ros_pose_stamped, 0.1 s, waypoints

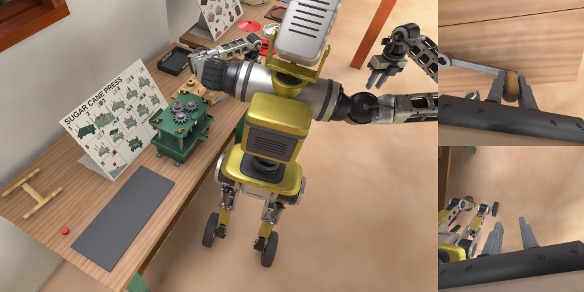R 331 -320 308, 0 0 -100, 43 -90 0, 30. L 500 185 65, 0 0 -100, 87 -49 0, 23. Base. Camera -652 20 975, 60 15 -79, 30 -95 5
right_pose: {position: {x: 0.3310, y: -0.3196, z: 0.3078}, orientation: {x: 0.975, y: 0.223, z: 0.002, w: 0.001}}
right_gripper: {position: 0.0298}
left_pose: {position: {x: 0.4995, y: 0.1851, z: 0.0650}, orientation: {x: 0.864, y: 0.504, z: 0.002, w: 0.001}}
left_gripper: {position: 0.0233}
base: {forward: 0.0000, left: 0.0000, turn_left: 0.000}

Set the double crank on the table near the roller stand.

right_pose: {position: {x: 0.3305, y: -0.3195, z: 0.3071}, orientation: {x: 0.975, y: 0.220, z: 0.000, w: -0.002}}
left_pose: {position: {x: 0.4995, y: 0.1851, z: 0.0550}, orientation: {x: 0.866, y: 0.500, z: 0.001, w: -0.005}}
left_gripper: {position: 0.0000}
base: {forward: -0.0002, left: 0.0000, turn_left: 0.000}
